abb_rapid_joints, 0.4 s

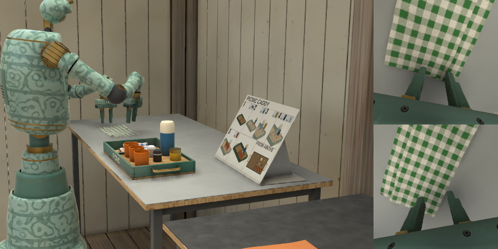R joints 59 15 -63 87 101 -119 -28, 461 -39 69, -9 12 -99, 78 62 0, 40. L joints 33 30 -47 115 92 -133 22, 380 147 37, 0 -6 -100, -99 -12 1, 35. Torso joints 341. Base. Camera -322 -2605 556, 39 90 -19, 92 -39 0
T_ROB_R: MoveAbsJ [59.1,15.4,-63.5,86.6,101.2,-119.2,-27.8], vmax, fine, tool0;
T_ROB_R: g_MoveTo 40.0;
T_ROB_L: MoveAbsJ [32.9,30.1,-46.7,115.2,92.4,-132.8,21.8], vmax, fine, tool0;
T_ROB_L: g_MoveTo 35.5;
Set_torso [340.7];
Set_base [0.0,0.0,0.0];

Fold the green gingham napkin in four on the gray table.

T_ROB_R: MoveAbsJ [59.5,11.1,-62.2,81.7,102.1,-122.2,-38.9], vmax, fine, tool0;
T_ROB_L: MoveAbsJ [33.7,29.1,-47.8,118.4,93.5,-134.3,38.4], vmax, fine, tool0;
T_ROB_L: g_MoveTo 37.9;
